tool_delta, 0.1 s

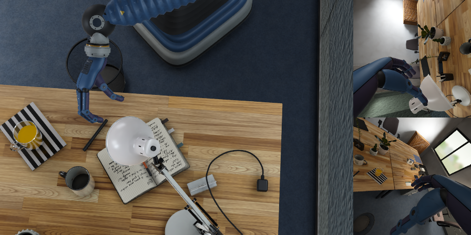R -478 1341 1040, 0 100 0, -77 0 -64, 116, tips 15 -27 139, 23 111 142, 6 111 142, -11 111 137. L -251 1470 548, 39 76 -52, 69 13 71, 70, tips 14 1 143, 23 -83 142, 6 -84 142, -10 -85 137. Camera 2709, -4 94 33, 100 5 0

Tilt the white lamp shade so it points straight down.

R500500500500500500500 L499501522500500500501t500500500i500500500m500500500r500501500
